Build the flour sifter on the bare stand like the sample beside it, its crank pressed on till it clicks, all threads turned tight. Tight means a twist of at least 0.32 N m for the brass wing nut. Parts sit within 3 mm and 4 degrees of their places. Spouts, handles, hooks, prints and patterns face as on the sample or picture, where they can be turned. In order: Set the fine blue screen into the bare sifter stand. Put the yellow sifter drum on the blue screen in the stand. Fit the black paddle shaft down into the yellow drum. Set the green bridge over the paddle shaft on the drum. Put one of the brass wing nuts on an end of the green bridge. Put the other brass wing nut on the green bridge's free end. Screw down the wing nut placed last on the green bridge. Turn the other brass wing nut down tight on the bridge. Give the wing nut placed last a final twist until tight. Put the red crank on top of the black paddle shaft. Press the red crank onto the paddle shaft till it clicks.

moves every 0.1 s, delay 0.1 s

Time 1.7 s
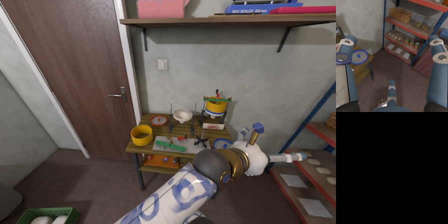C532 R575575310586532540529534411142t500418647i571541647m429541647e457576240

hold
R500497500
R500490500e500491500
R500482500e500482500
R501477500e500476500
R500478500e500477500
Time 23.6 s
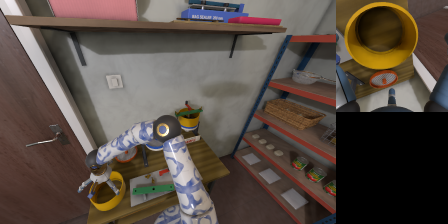C532 R411661329477597512415474545142t500397632i589552633m411551633e498561324

R505519496m500501500
R504527496m499501499
R502529499500500499500
R501525500
R501518500
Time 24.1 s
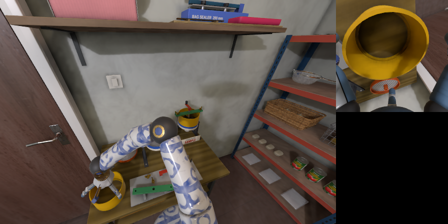C532 R413672328478597512415475546142t500398632i589552633m412551634e493565326

R501512499
R500508500
R500505500
R500502500t500500501
hold
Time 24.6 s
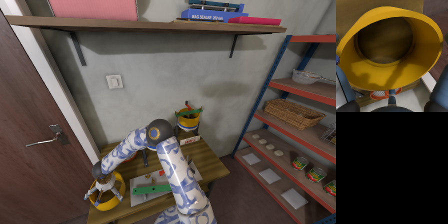C532 R413677328478597512415475546142t500398632i589552633m412551634e491567326

Rt500498499i497498502m503498502
Ri495497504m505497504
hold
Ri496498503m499500500
Rt500506504i494497503m506496504
Rt500512507i487492507m515491508
Rt500516509i480488510m522488511
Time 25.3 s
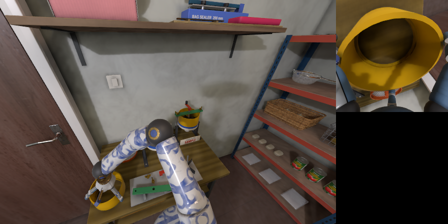C532 R413677328478597512415475545142t500399633i585549636m415549636e491567326

Rt500512506i480489510m521488510
Ri479489510m521488510
Rt500506504i479489510m522488510
Rt500505503i478489510
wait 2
R501493500t500505503i478490510m523489510
R502484499499501500500e509494499
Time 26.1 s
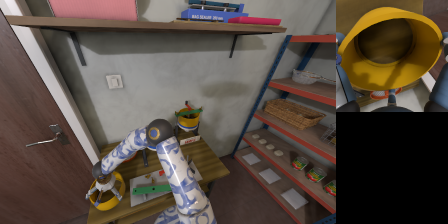C532 R413677328478597512415474545142t500405636i583548637m416548637e492566326

R506475495499503500500e513488495
R512469493500506500500t500505503i478492509m524490510e517481489
R520462493500510499500
R527457497499513499500
R532456504499515499500
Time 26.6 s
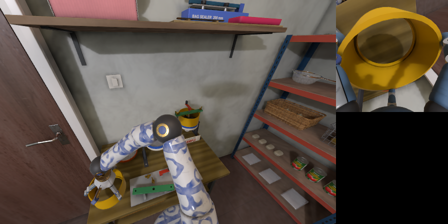C532 R418663326479597514419475553142t500405636i583548637m416548637e499558321

R535456510499517499500t500504502i477492509m525491510
R536458515499519499500
R536461519499519499500e530480472
R536464524500519499500t500514507i485488507m516488507e526483473
R536466527500519499500t500523511i484486507m516486507e521486471
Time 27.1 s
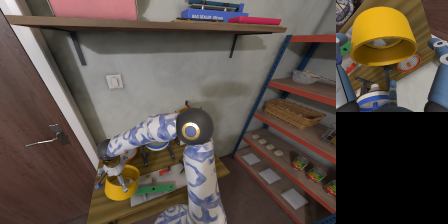C532 R436642332485597518439476575142t500408638i564542645m437541645e516543306

R535469528501518500500t500491497i501497501m498498500e516488472
R523481519501511500500t500488497i500499499m498500498e509494483
R509493508t500493499i504502497m494503497e502498495
Rt500510505i501500498m499500498e499500500
Rt500516505i498499499m502499499
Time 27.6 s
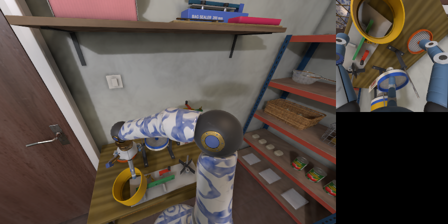C532 R449630342490597522458476588135t500411643i558534647m441534647e524539295

Rt500514503i497498500
Rt500510501i496497500m504498500
Rt500506500i496497500m504498500
Rt500505500i496498500m504498500
Rt500505500i496498500m504498500
